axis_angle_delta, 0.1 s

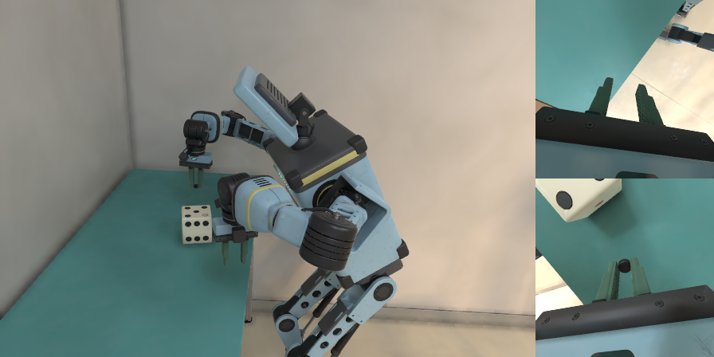R 432 -259 143, 1 -1 -100, 93 -36 2, 18. L 368 256 144, -1 0 -100, -99 -11 1, 36. Base. Camera 527 1205 786, -22 -89 -39, -97 22 5

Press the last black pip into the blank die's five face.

right position: -0.6 5.4 -0.1; rotation: 1.00 -0.03 0.08 0.4; gripper: 0.9
left position: 0.0 0.0 0.0
base: 0.0 0.0 0.0
